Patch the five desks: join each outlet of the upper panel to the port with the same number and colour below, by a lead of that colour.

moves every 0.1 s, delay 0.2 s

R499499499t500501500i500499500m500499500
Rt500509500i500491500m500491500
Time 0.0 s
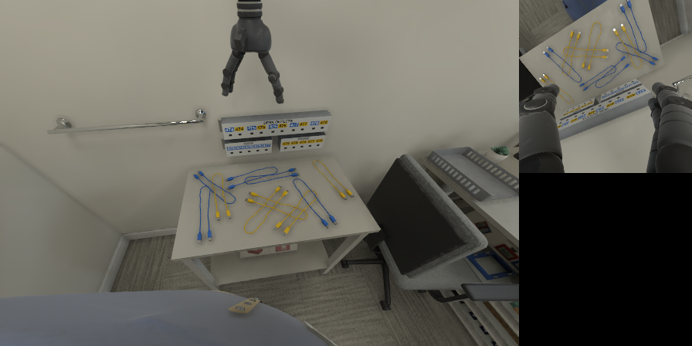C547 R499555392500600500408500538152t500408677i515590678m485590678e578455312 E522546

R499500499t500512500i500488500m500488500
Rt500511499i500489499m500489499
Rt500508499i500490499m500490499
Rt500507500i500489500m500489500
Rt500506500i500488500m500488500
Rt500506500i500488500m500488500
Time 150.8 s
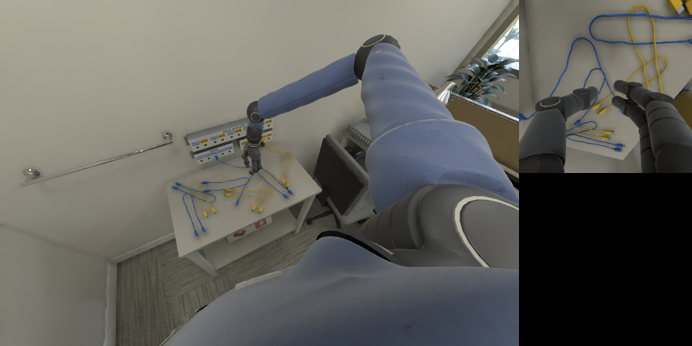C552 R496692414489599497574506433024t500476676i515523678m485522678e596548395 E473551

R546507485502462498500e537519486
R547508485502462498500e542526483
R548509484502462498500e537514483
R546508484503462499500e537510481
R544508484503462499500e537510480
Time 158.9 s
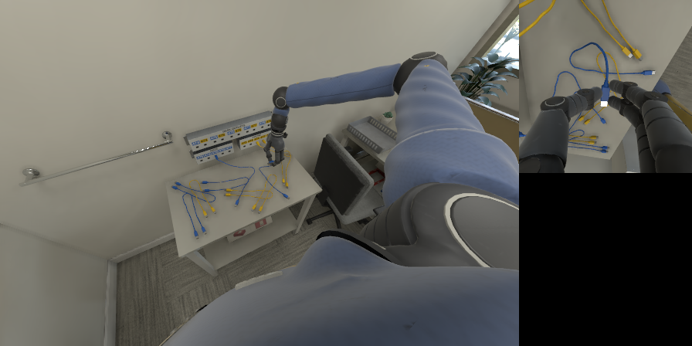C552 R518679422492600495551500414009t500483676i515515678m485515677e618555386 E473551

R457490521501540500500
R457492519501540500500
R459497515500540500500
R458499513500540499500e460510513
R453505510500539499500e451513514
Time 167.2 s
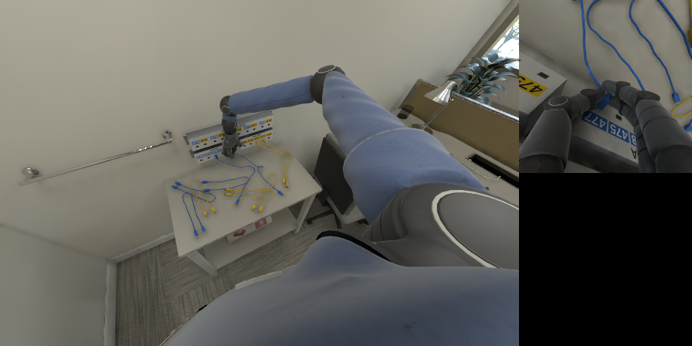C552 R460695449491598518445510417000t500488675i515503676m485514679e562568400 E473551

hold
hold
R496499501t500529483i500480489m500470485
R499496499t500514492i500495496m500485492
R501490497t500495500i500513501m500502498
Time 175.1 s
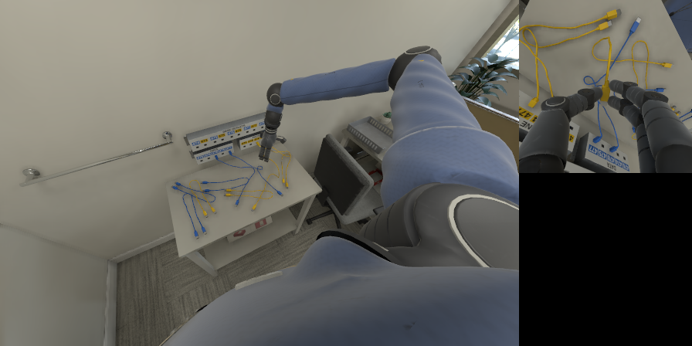C552 R513676431491600504450499413008t500484676i515515678m485514678e611553389 E473551

R470522537501531498500
R473522528501522498500
R479519521501512499500
R485518518
R488517517
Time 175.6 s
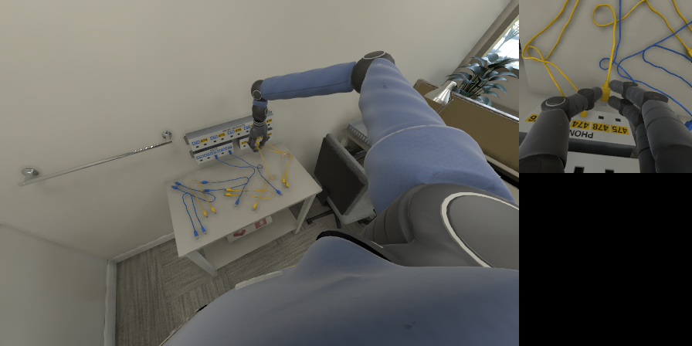C552 R500685453497600505414500449008t500484676i515515678m485514677e588559396 E473551

R491513516501500500500
R492507513
R495502508t500514494i500488495m500490496
R497500501t500511496i500490497m500492497
hold
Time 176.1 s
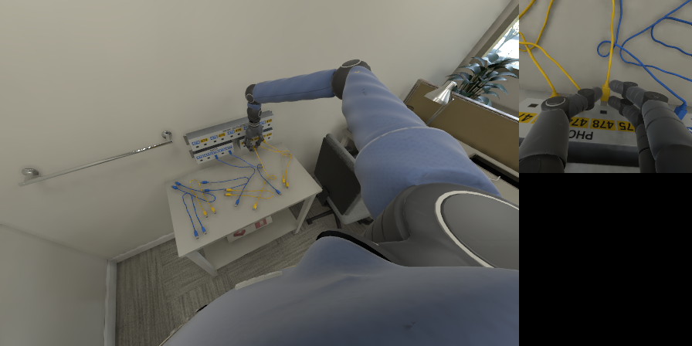C552 R495693462497600506413500451008t500484676i515515678m485514678e579564398 E473551

R500498498501500500500
Ri500490496
hold
R499499500500499500500
R498499502501498500500
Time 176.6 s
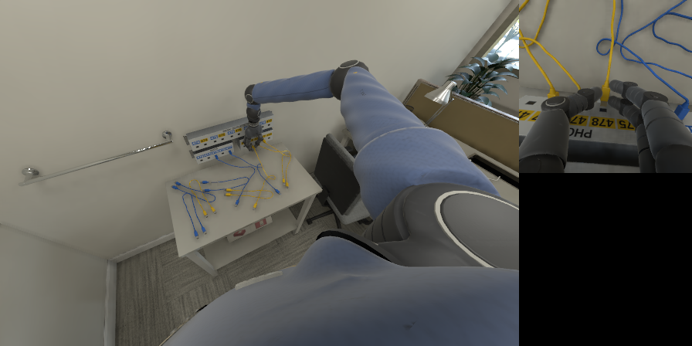C552 R495693462497600507413501451009t500483676i515515678m485515678e579564398 E473551

R497498503501498500500
R497497504
R497498505500499500500
R497498505500498500500
R497498505500496500500e487499503
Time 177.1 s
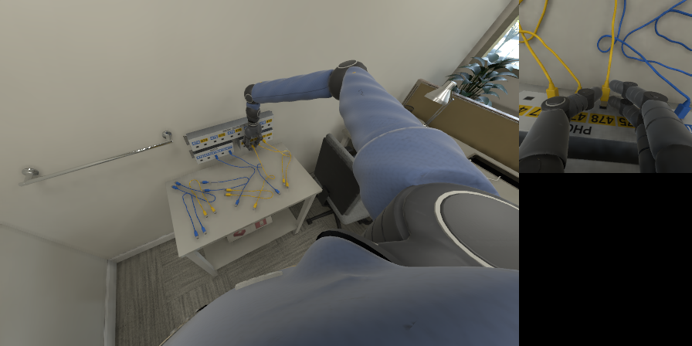C552 R494693464497600507414501449009t500483676i515515678m485515678e577564398 E473551

R498498506500494500500t500512495i500489496m500491497
R498498505501496500500t500514494i500488495m500490496
Rt500516493i500486494m500489495
Rm500488495
hold
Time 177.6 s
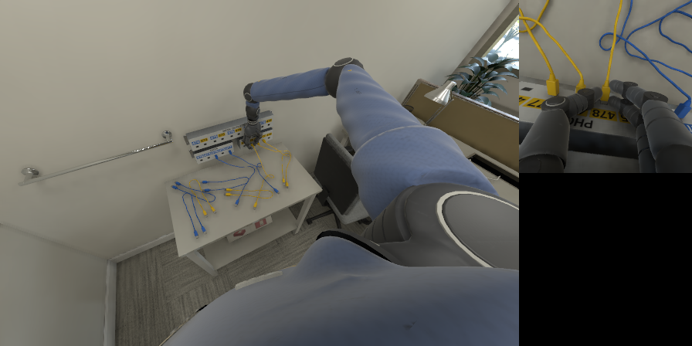C552 R493693467496600507418501443009t500484676i515516678m485515678e575562399 E473551

Rt500512495i500489496m500491497
Rt500504499i500496499m500497499
Rt500499500i500501500m500501500
Rt500498500i500502500m500502500
Rt500497500i500502500m500503500
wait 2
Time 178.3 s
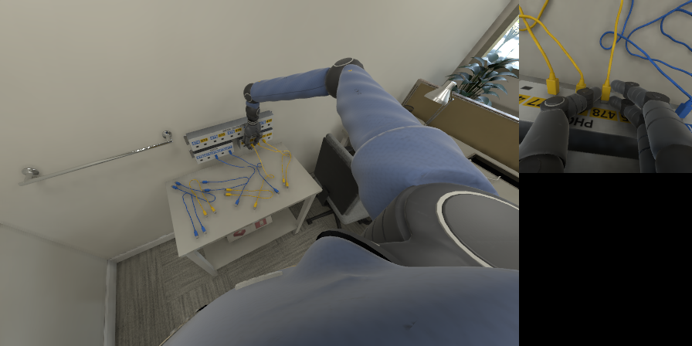C552 R493693467496600507418501443014t500481676i515519678m485517677e575562399 E473551

Ri500500499
Rm500502500
R499497499i500500499
R500497497499499500500m500503501
R502498495501495499500
R503500492503491499500
R504500490504488500500i500500501m500499500
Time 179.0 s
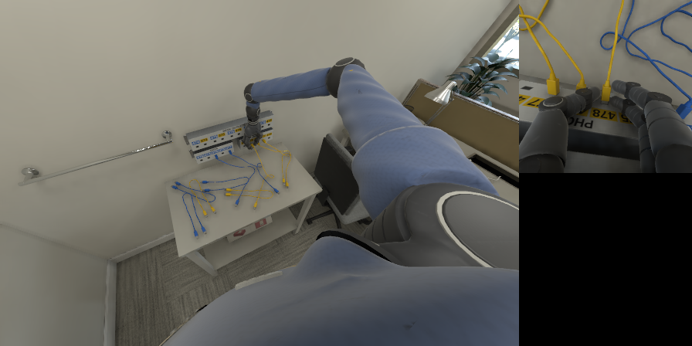C552 R494693466496600508420502440017t500480676i515519678m485520678e576562399 E473551

R506500490505486500500i500501501
R507501490506486500500t500499500m500499500
R506502490505486501500
R505501491505487501500t500498500m500501500
R504500493504488501500t500499500
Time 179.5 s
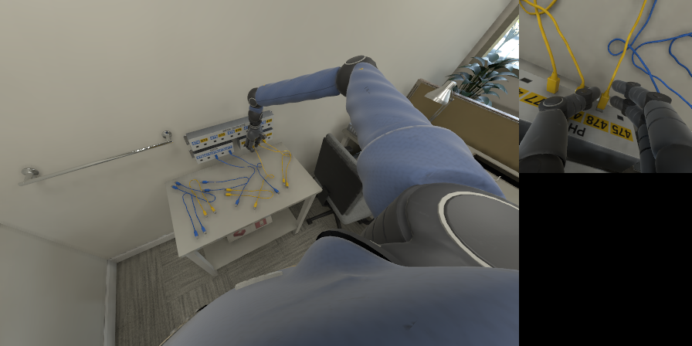C552 R496694462494599516437508423017t500480676i515520678m485519678e585560397 E473551

R502500494502493501500
Ri500500499
hold
hold
hold
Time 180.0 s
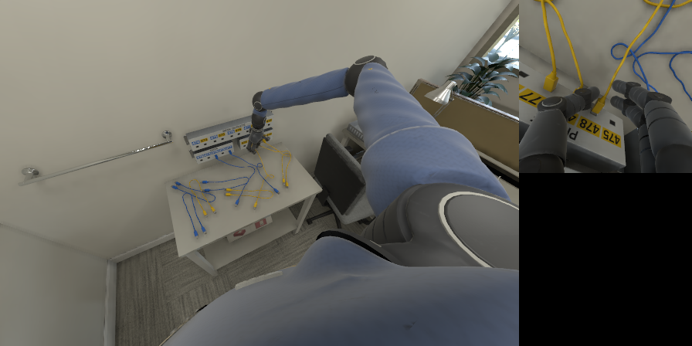C552 R497695461491598518445510417018t500479676i515520678m485520678e590560396 E473551

R501498499t500504500i500496500m500496500
R502499500
Rt500504500m500496500
Rt500504500i500496500m500495500
Rt500504500i500495500
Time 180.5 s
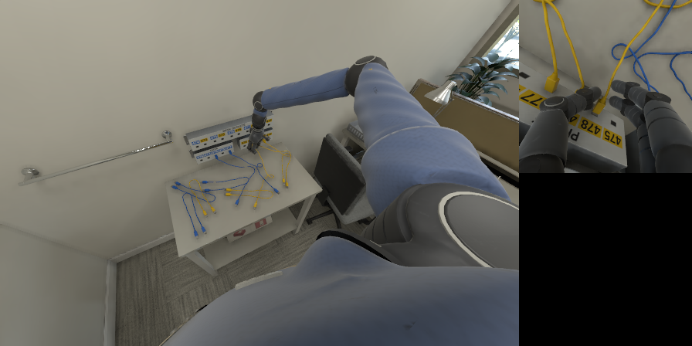C552 R498695461491598518445510417012t500482676i515518678m485516678e590560396 E473551

R499498498t500504500m500495500
R497496499t500504500i500495500m500495500
R495494500t500504500i500494500m500495500
R494495503t500499500m500495500
R494497506i500493499m500500499
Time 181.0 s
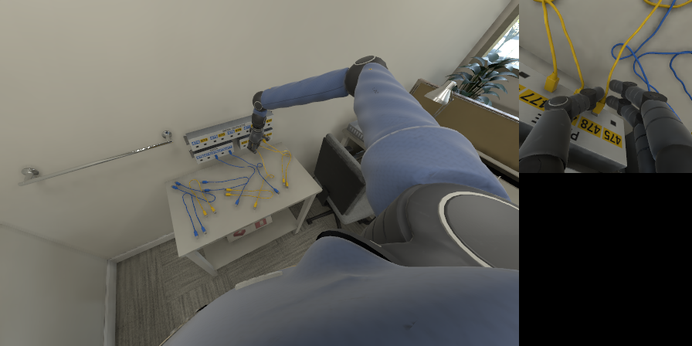C552 R497694461491598518445510417002t500488677i515514679m485511679e589560396 E473551

R494497509i500492499m500500499
R494497510501500500500i500492499e488500503
R493497510i500497499m500497499
R494497508t500515494i500487494m500486495
R495497505t500529485i500476487m500476489
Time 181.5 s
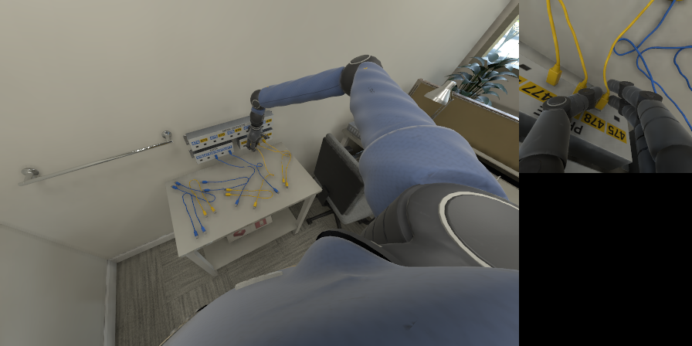C552 R495694465491598518445510417006t500483677i515511680m485514679e585559397 E473551

R496498502t500537477i500467481m500468483
R496499502t500536478i500469483
R495499501
Rm500469484
hold
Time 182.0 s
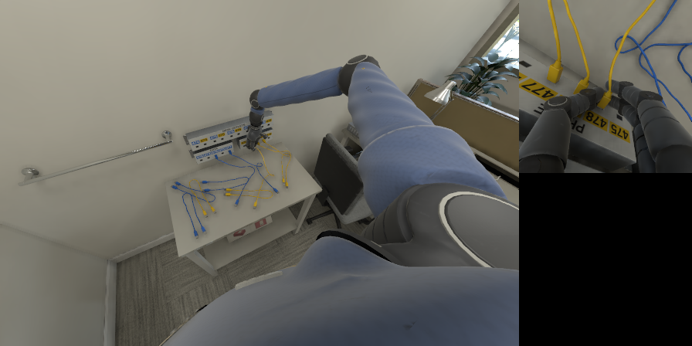C552 R494695466491598519445511417001t500487676i515508678m485513678e584560398 E473551

hold
R494499503
R493500504
hold
R492500504
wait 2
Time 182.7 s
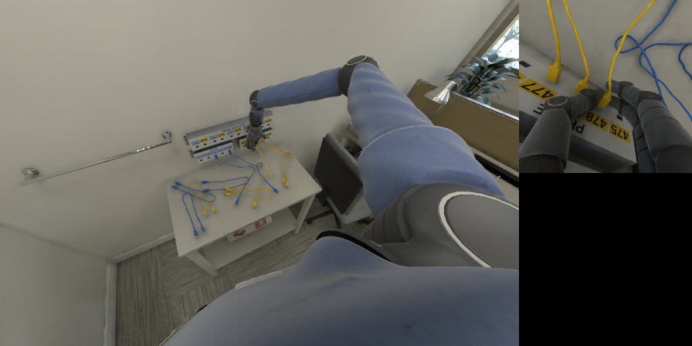C551 R494695466491598519444511418001t500487676i515509678m485513678e583561398 E473551

hold
hold
R494498505
R494497507
R494496507
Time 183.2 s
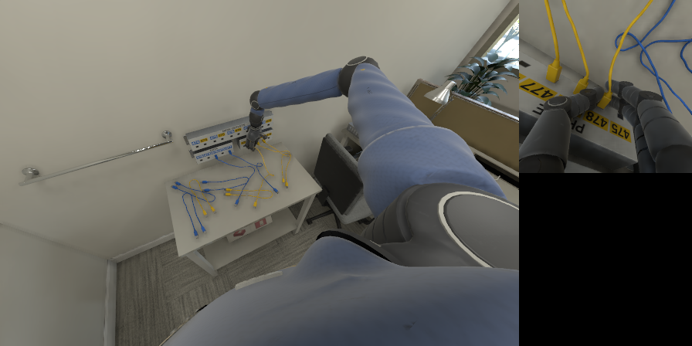C551 R494695467490597520443511419001t500487676i515508678m485513678e584561398 E473551

R495495507
hold
hold
hold
hold
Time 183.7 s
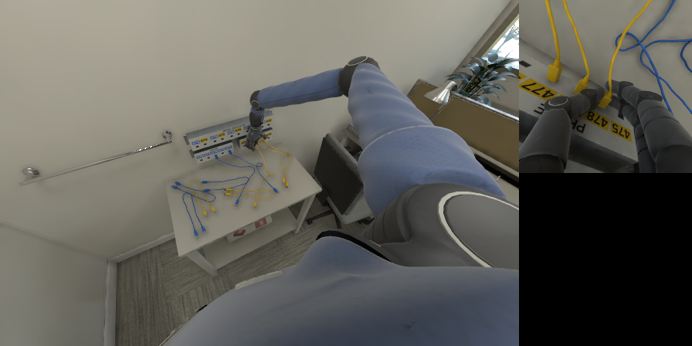C551 R494695467490597521443511419001t500488675i515508678m485514678e585561398 E473551

hold
R493496508
R492497510
hold
R492498509
R492498509
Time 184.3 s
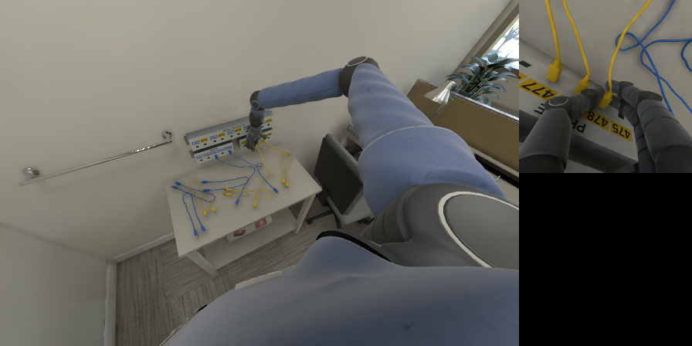C551 R494695468490597521443512419001t500488675i515509678m485515678e584561399 E473551

hold
hold
R495497505t500529482i500475486m500471486
R498497502t500514492i500490494m500485493
R500493499t500495499i500508499m500502498
R501488496t500488501i500514500m500508500
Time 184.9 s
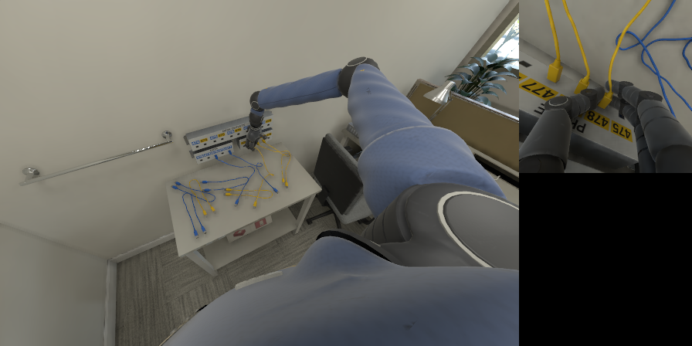C551 R494695467490597522442512419001t500488675i515509678m485514678e585561398 E473551

R503479493t500487501i500514500m500509500
R504471489t500488502i500511501m500508501
R505470478i500506500m500503500e510482498
R503476467498498499500t500500501i500501500
R492487459497493498500t500503500i500497500m500499500
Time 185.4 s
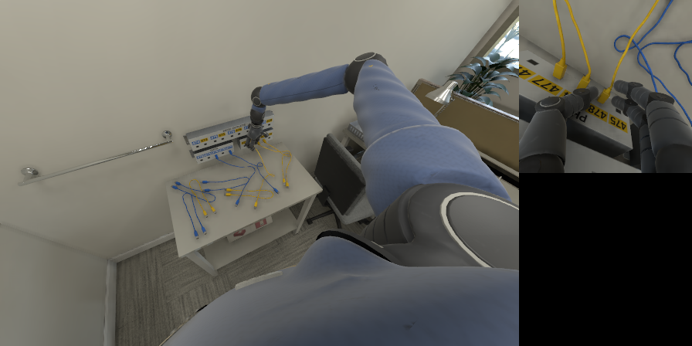C552 R496687462490598520444511418027t500474677i515525678m485523678e591555395 E473551

R480501453496488497500
R470508451496487498500
R469512451496488498500e477506506
R469514450496487497500
R469514450495485497500
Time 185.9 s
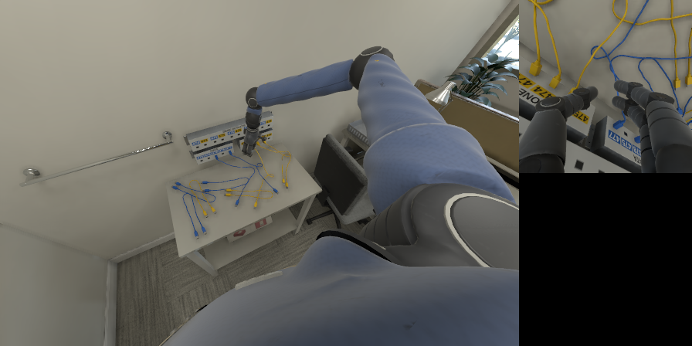C552 R489685443491598515457509410025t500476677i515523678m485523678e590555396 E473551

R469514450495485497500
R470516452496486497500e463508506
R469516452497486497500e461510505
R470516452497486496500e459511504
R472516455497485496500
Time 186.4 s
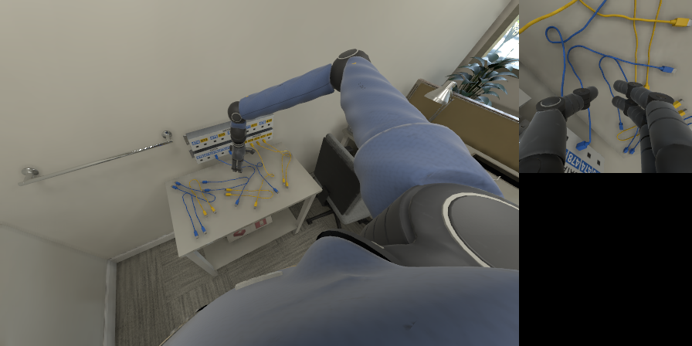C552 R472693415494600505484504401024t500476677i515523678m485523678e570557400 E473551

R475518459497485496500
R480518468498490497500
R485520475
R491521484500499500500
R496521492
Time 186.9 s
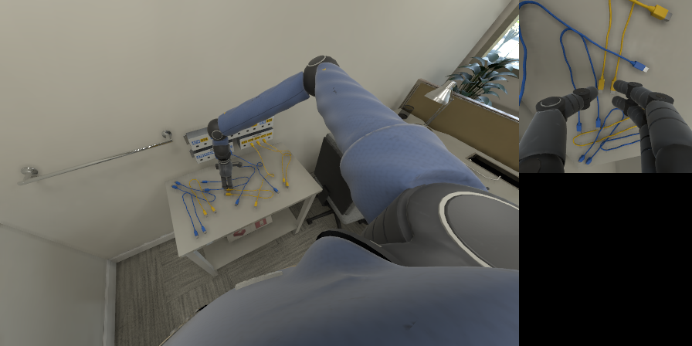C552 R460703395500600500506500400024t500476677i515523678m485523678e552564401 E473551

R498513497
hold
hold
hold
R500507498t500501499e497504499
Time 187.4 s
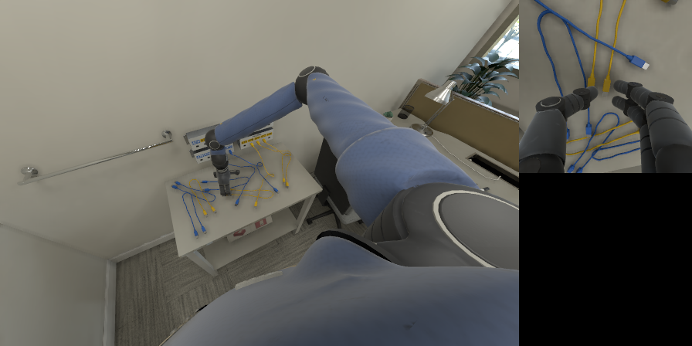C552 R458711391500600500507500400024t500476677i515523678m485523678e550568400 E473551

R499516496t500504498i500497499m500498499
R499519496t500502500i500498500m500498500
R499517497t500503499i500498499
R500514498t500505499i500496499m500496499
R500512498t500499500i500500501m500499500
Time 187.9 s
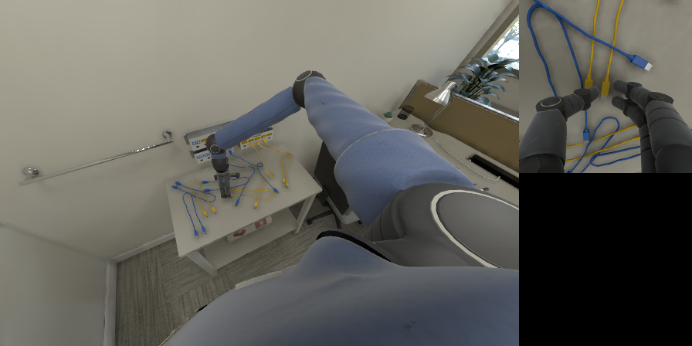C552 R458718391500600500507500400020t500478676i515521678m485521678e548573399 E473551

R500507499t500498501i500501501
Rt500496502
Rt500496502m500502501
Rt500495502
Rt500500502i500498501m500498501
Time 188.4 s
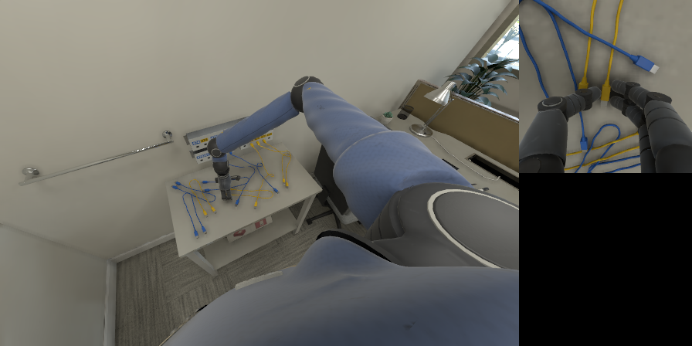C552 R458722391500600500507500400015t500481675i515519677m485519677e547576399 E473551

R499502499t500502502i500497501m500497501
R499501499t500503501i500496501m500496501
Rt500504500i500499500m500495500
Rt500501500i500499500m500499500
Rt500504499i500496499m500497499
Rt500507497i500494498m500495498
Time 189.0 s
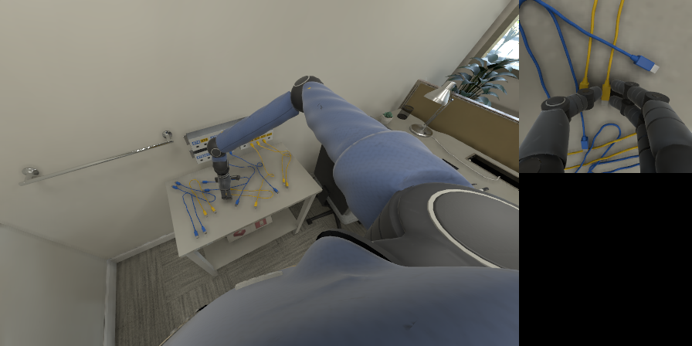C552 R457721391500600500507500400012t500483677i515518679m485517679e547575399 E473551

Rt500509496i500492497m500493497
hold
R500501498t500510496i500491497m500492497
R500496498t500515493i500487495m500488495
R500490498t500516493i500486495m500487495
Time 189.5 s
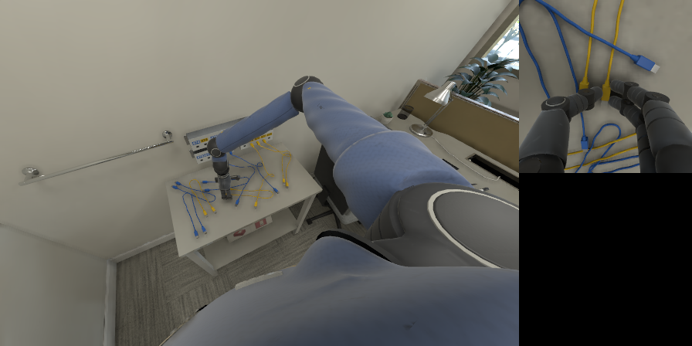C552 R458722391500600500507500400010t500484676i515517678m485516678e547575399 E473551

R500483498t500514494i500488496m500489496
R500477498t500511496i500490497m500491497e502486502
R498468498e502480503
R494460499e502478503
R485457497499504501500t500512495i500490496e496480502
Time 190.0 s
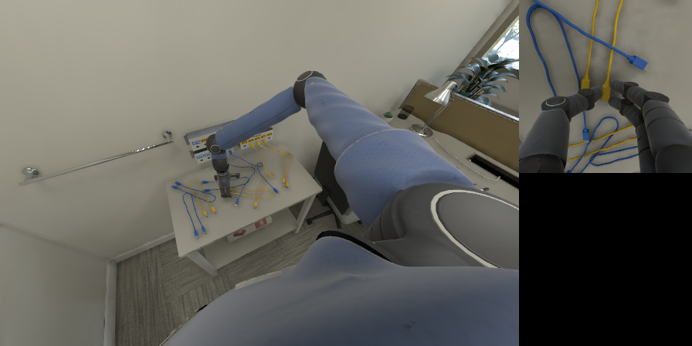C552 R457712390500600500507501400009t500484676i515517678m485516678e549569400 E473551

R474457496499509501500t500514494i500488495m500490496
R461457493500512502500t500516494i500487495m500488496
R453457491500514503500t500517493
R450454492500515503500i500486495m500488495e470484498
R452451494501516503500t500516493m500487495e471480498
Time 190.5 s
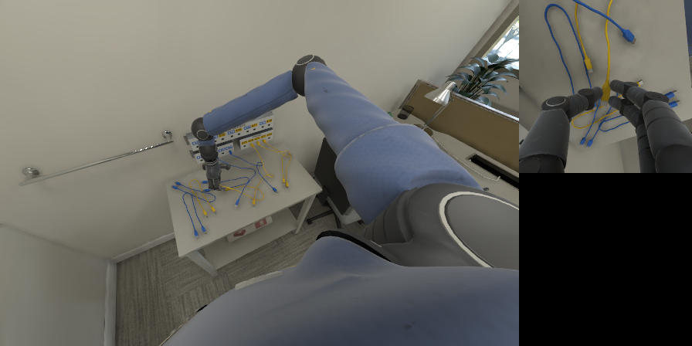C552 R442690388496600500490500400009t500485676i515516678m485516678e543559400 E473551

R457446495501515503500e475476498
R465443497501515503500
R472434502501519502500
R481436503500523500500
R488432507500524500500e492465496
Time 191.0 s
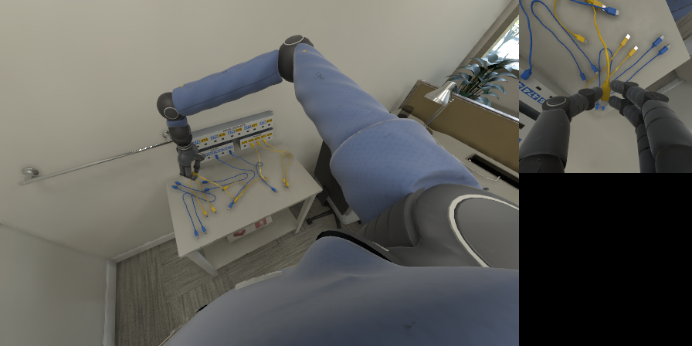C552 R422661387491600504461500408009t500485676i515516678m485516678e532546399 E473551

R494432510500523500500
R498432511500521500500
R501433511500521499500
R501432511500521499500e499463493
R500432511500520499500e498452489
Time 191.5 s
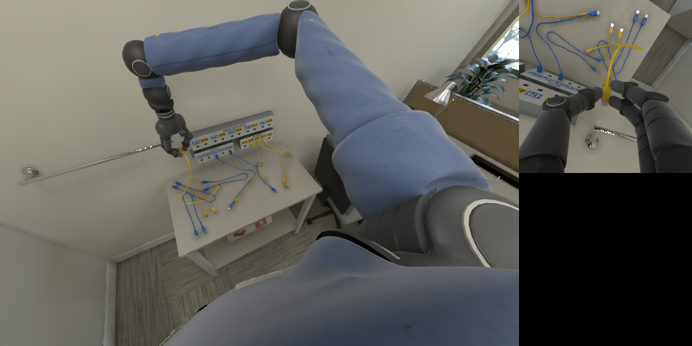C552 R419625393493599507427500432009t500485676i515516678m485515678e531527397 E473551

R500431511500520499500e497442484
R500432511500520499500e496437479
R500435509500520499500e496442477
R501441509500518499500t500514494i500488495m500489496e495449477
R500453508500514500500t500511496i500490496m500492497e495458479
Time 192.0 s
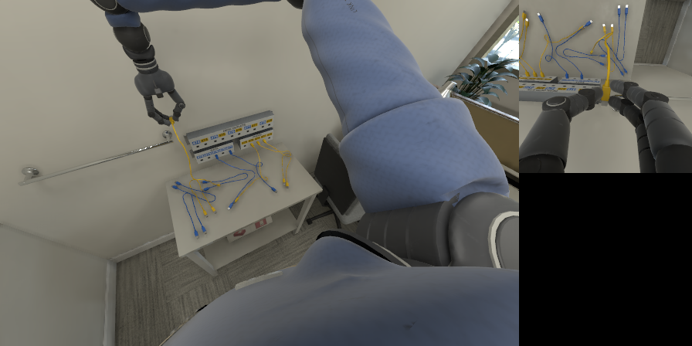C552 R419590399496600509407500463009t500485676i515516678m485516678e530497388 E473551

R500468505500509500500e496468483
R500483502500505500500e496483490
hold
hold
hold
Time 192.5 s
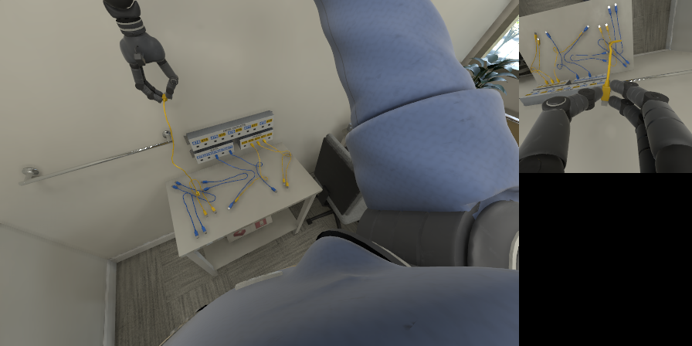C552 R420575402498600509402500479009t500484676i515517678m485516678e529482381 E473551

hold
hold
R499498496
hold
hold
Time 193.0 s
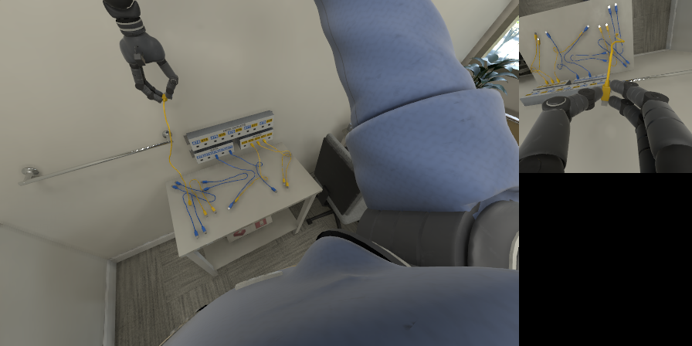C552 R420575402497600509402500478009t500484676i515517678m485516678e530482380 E473551

hold
hold
hold
hold
hold
